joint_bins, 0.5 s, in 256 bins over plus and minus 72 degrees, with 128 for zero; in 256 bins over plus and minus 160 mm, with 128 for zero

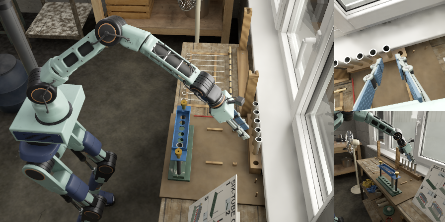R joints -17 50 -33 76 50 29 145, 793 -26 1006, 59 -1 -81, -2 -100 0, 34. Torso joints 385. Base. Camera 637 -850 2017, -11 66 -74, 99 12 -4

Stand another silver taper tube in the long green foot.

129 140 125 109 126 135 139 63 128 128 128 128
